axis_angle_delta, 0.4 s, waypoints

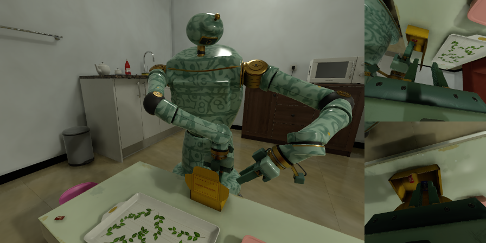R 443 126 70, 10 -2 -100, 21 98 0, 15. L 525 218 175, -15 -69 -71, 98 -21 0, 34. Base. Camera 1045 196 495, -91 -33 -26, -34 94 -1

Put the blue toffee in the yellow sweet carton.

right position: 0.2 0.0 -5.1; rotation: 0.59 -0.79 -0.19 0.1; gripper: 0.2
left position: 0.0 0.0 0.0
base: 0.0 0.0 0.0
